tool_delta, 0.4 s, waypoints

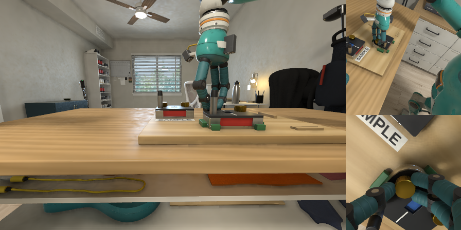R 86 25 310, 1 100 0, 70 -1 72, 17, tips 0 -17 145, 12 17 146, -12 17 146. L -222 -236 165, 88 46 12, 27 -27 -93, 126, tips 0 75 145, 12 -74 147, -12 -74 147. Base. Camera 86, 0 17 99, 100 0 0

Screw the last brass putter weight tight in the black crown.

R501501500500500599483t500515494i500488496m500488496 L500500500 B501500500
